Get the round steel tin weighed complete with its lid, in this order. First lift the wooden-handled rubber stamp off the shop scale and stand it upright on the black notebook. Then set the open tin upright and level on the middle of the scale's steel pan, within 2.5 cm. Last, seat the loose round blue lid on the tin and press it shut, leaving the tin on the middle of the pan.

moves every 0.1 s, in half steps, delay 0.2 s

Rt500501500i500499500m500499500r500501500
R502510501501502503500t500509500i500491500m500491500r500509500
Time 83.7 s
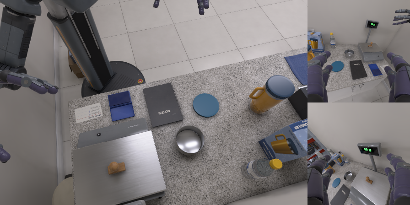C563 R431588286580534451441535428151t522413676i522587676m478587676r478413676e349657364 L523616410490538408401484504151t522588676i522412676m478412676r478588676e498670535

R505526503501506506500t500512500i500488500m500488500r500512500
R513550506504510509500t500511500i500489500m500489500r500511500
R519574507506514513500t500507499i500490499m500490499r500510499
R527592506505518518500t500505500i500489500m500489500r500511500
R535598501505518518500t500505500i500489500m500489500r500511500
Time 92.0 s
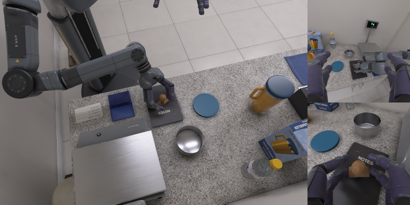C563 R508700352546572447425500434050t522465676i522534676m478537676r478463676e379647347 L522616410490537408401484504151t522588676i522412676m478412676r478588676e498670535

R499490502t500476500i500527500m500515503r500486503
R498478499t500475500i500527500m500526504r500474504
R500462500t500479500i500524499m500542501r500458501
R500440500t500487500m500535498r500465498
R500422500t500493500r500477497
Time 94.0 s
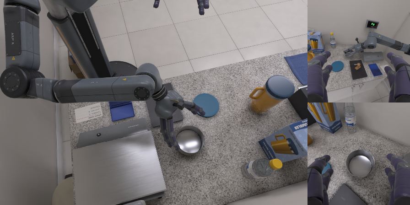C563 R529683313556570455438500422151t522412676i522588676m478587676r478413676e385639342 L523616410490538408401484504151t522588676i522412676m478412676r478588676e498670535

hold
hold
R498500499
hold
hold
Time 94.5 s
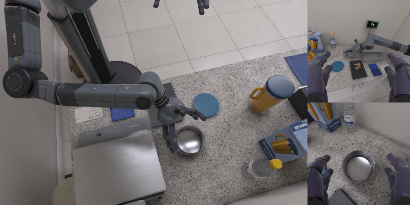C563 R530687310557570456439500421151t522412676i522588676m478587676r478413676e386640343 L523616410490538408401484504151t522588676i522412676m478412676r478588676e498670535

hold
R502514497t500506500i500494500m500495500r500505500
R507530493
R514548490t500505500i500495500m500496500r500504500
R519556486t500503500i500495500m500496500r500504500
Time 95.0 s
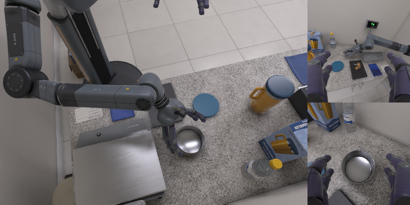C563 R530689309557570456439500421149t522416676i522584676m478584676r478416676e386640343 L523616410490537408401484504151t522588676i522412676m478412676r478588676e498670535

R514550490t500503500m500496500r500504500
R506534494t500506500i500493500m500492500r500507500
R501524498t500510500i500488500m500489500r500511500
R500518500t500509500i500488500m500489500r500510500
R500510500t500507500i500488500m500490500r500510500
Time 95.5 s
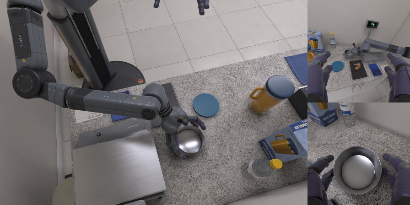C563 R534701307557570456439500421132t522424676i522575676m478575676r478425677e390644345 L523616410490538408401484504151t522588676i522412676m478412676r478588676e498670535

Rt500506500i500495500m500491500r500510500
Rt500506500i500495500m500496500r500498500
Ri500499500m500502500
Rt500498500i500494500m500495500r500505500
Rt500499500i500492500m500492500r500509500
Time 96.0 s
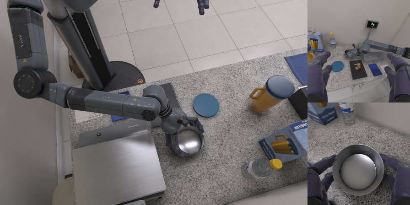C563 R534703307557570456439500421109t522434676i522563676m478565676r478433676e391645345 L523616410490538408401484504151t522588676i522412676m478412676r478588676e498670535

Rt500502500i500490500m500489500r500511500
R501500503t500505501m500492501r500509501
Ri500493501
Rt500504501
Ri500492500m500492500r500509500
Rr500508500
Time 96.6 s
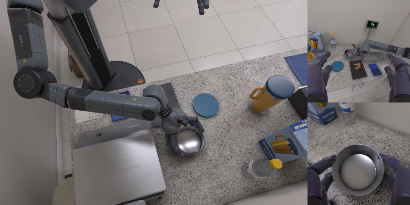C563 R534703307557570456439500421110t522433676i522562676m478565676r478434676e391645346 L523616410490538408401484504151t522588676i522412676m478412676r478588676e498670535

R500492500
R500480500
R500464500e495496497
R500450500
R499450502
R498458499
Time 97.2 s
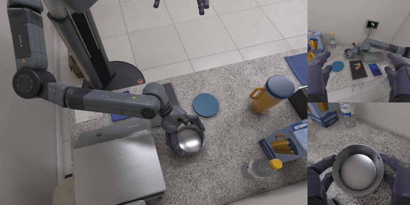C563 R534698307557570456439500421110t522433676i522561676m478564676r478434676e390644345 L523616410490538408401484504151t522588676i522412676m478412676r478588676e498670535

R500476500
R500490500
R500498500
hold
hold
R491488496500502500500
